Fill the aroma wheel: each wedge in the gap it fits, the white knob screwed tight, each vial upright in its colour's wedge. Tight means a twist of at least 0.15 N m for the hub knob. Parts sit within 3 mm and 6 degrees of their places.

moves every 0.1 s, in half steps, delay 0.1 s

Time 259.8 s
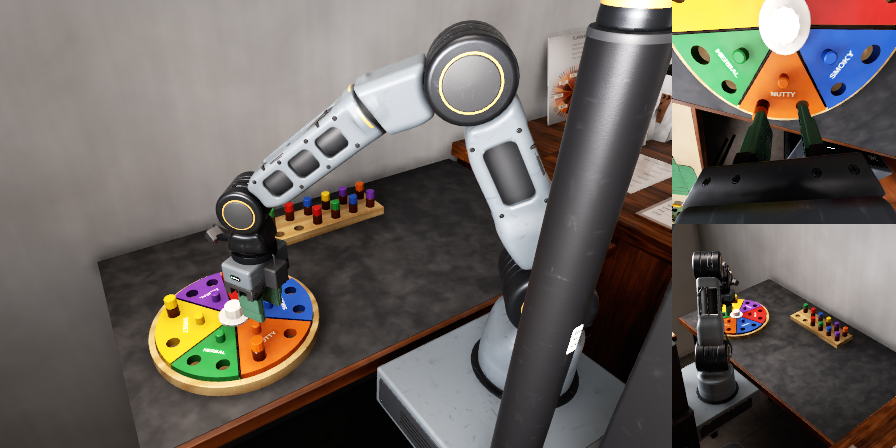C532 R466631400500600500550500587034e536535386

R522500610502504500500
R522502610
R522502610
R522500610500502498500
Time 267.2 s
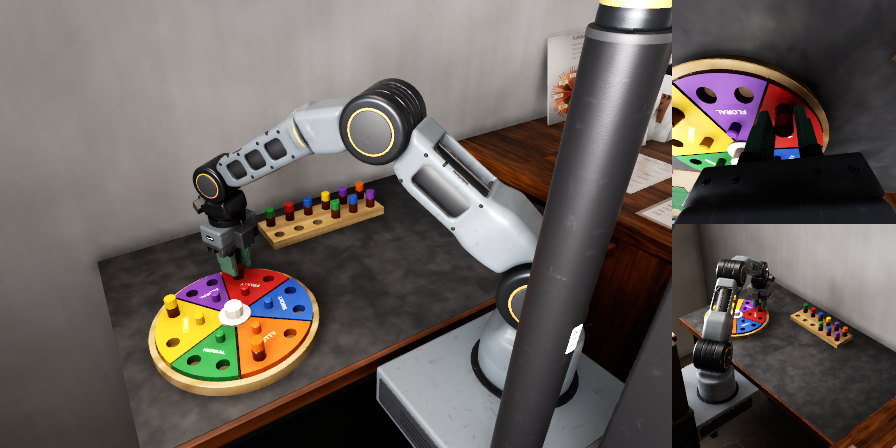C532 R446642440501600500556499583029e514557406

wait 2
R500484500
R502466502
R508452511
R520448525500500500505
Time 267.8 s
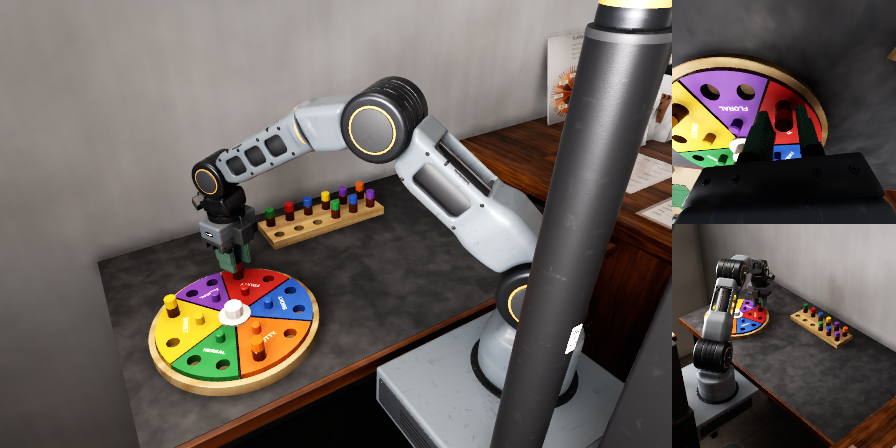C532 R446638440501600500556499583029e515555405

R538464546500502500500
R553484565
R561496576500504500500
R565500578
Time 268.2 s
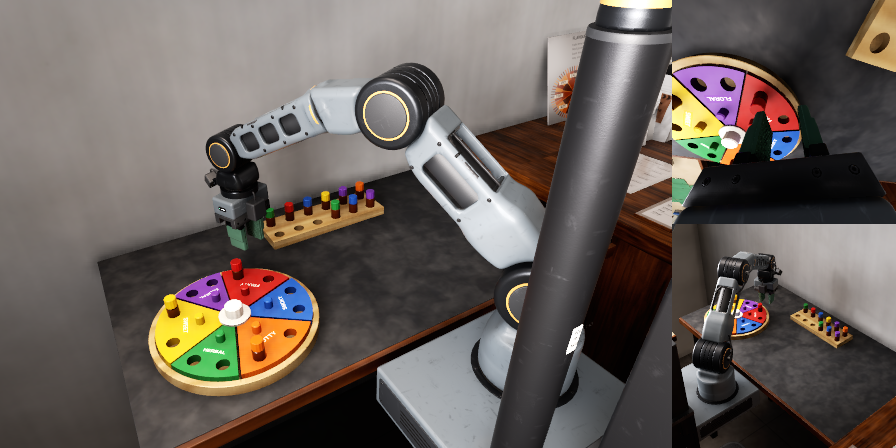C532 R453631450500600500557499582034e521551408

R565500578500504500500
R565500578
R565500580500504500500
R567500581
